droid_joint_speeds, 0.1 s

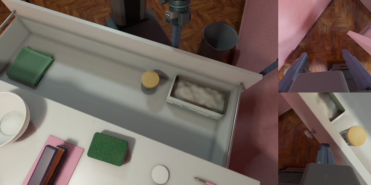R joints -16 10 21 -15 -68 15, 565 -84 165, 42 -14 -90, 3 -99 16, 0. L joints 4 157 186 0 -90 -4, 792 222 140, 0 0 -100, 0 -100 0, 80. Torso joints 525. Camera 876 -373 707, -33 15 -93, 41 91 0

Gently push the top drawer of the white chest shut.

[0.34, 0.047, 0.046, 0.13, 0.09, -0.35, 1.00, 0.00, 0.001, 0.001, 0.00, 0.00, 0.00, 0.00, 0.000]
